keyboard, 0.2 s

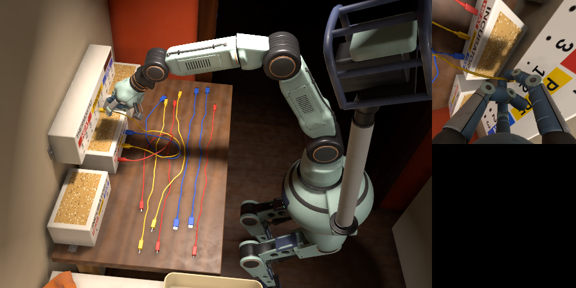R -264 935 957, -60 80 4, -80 -60 6, 16, tips 0 28 103, 10 2 146, -9 1 145. Base. Camera 1129, 5 74 67, 100 -7 0

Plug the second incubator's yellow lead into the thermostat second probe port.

> z16 index 4 6 -1 middle -3 4 -1
